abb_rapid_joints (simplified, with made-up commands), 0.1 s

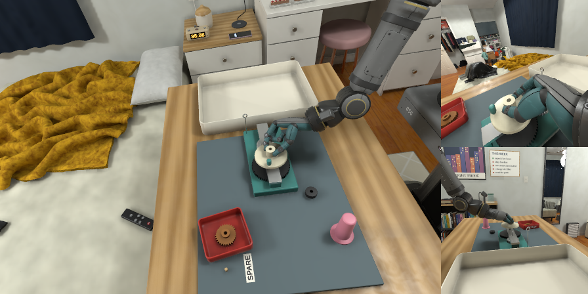R joints 18 36 24 123 14 -40 46, 579 48 103, 62 53 -58, 65 -76 -1, 8, tips 15 24 104, 13 53 104, 5 38 52. Torso joints 545. Base. Camera 669 484 634, 6 -66 -75, -99 7 -14
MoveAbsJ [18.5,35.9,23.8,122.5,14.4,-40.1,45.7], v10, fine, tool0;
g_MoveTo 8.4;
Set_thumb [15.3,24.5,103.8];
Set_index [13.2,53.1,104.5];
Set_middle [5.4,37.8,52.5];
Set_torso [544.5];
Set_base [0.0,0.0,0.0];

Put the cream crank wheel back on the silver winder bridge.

MoveAbsJ [18.3,38.7,23.5,121.9,13.2,-42.1,45.9], v150, fine, tool0;
g_MoveTo 0.0;
Set_thumb [17.6,54.5,89.7];
Set_index [17.7,25.5,90.0];
Set_middle [5.4,37.3,53.2];
